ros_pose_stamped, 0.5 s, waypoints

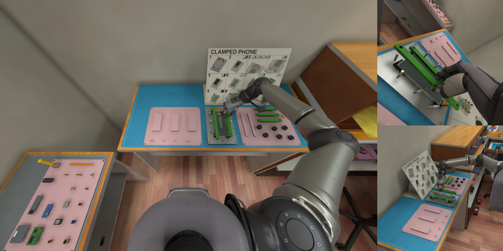R 501 -202 69, -6 1 -100, -3 100 1, 9, tips 13 27 104, 19 49 105, 5 49 105, -8 36 47. Base. Head 0 59. Camera 119 -2 602, 51 0 -86, 0 -100 0
pose: {position: {x: 0.5007, y: -0.2019, z: 0.0686}, orientation: {x: 0.014, y: -0.999, z: -0.005, w: 0.028}}
gripper: {position: 0.0090}
thumb: {thumb_x: 0.0127, thumb_y: 0.0273, thumb_z: 0.1042}
index: {index_x: 0.0195, index_y: 0.0490, index_z: 0.1055}
middle: {middle_x: 0.0048, middle_y: 0.0488, middle_z: 0.1049}
ring: {ring_x: -0.0082, ring_y: 0.0355, ring_z: 0.0474}
base: {forward: 0.0000, left: 0.0000, turn_left: 0.000}
head: {pan: 0.002, tilt: 1.029}

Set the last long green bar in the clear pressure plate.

pose: {position: {x: 0.5002, y: -0.2017, z: 0.0527}, orientation: {x: 0.013, y: -1.000, z: -0.005, w: 0.027}}
gripper: {position: 0.0000}
thumb: {thumb_x: 0.0149, thumb_y: 0.0437, thumb_z: 0.0985}
index: {index_x: 0.0181, index_y: 0.0401, index_z: 0.1024}
middle: {middle_x: 0.0045, middle_y: 0.0410, middle_z: 0.1014}
ring: {ring_x: -0.0082, ring_y: 0.0348, ring_z: 0.0481}
base: {forward: -0.0002, left: 0.0002, turn_left: 0.000}
